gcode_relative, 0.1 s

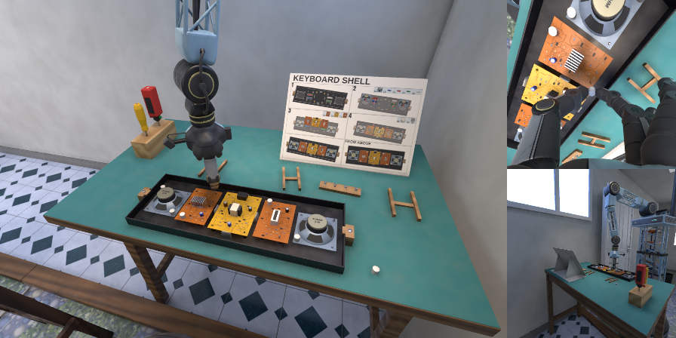R 509 -29 79, 1 0 -100, 74 68 1, 11, tips 0 -17 176, 30 115 164, 0 17 178, -30 115 165. Base. Camera 87 -413 523, 69 41 -60, 48 -88 -4

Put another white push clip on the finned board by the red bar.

G91 G1 X-0.3 Y-0.6 Z-5.0 A0.0 B0.0 C0.0 S7.0
